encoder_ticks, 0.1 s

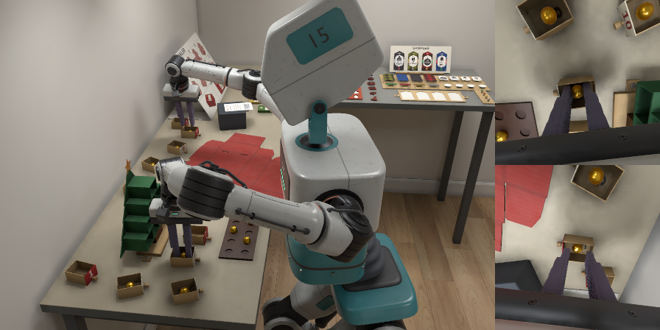R joints 106 66 -101 47 77 -95 -98, 451 -699 868, -5 -25 -97, 98 -22 0, 28. L joints 121 13 -119 100 -61 67 -22, 414 31 824, 0 -1 -100, 100 -9 0, 21. Torso joints 217. Base. Camera 255 989 1649, -2 -86 -50, -100 4 -3
3256,2795,900,2577,2928,966,929,28,3425,2200,699,3188,1352,2808,1797,21,217,0,0,2048

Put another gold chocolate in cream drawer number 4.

3256,2795,900,2578,2928,966,929,28,3422,2199,697,3189,1348,2804,1799,31,217,0,0,2048
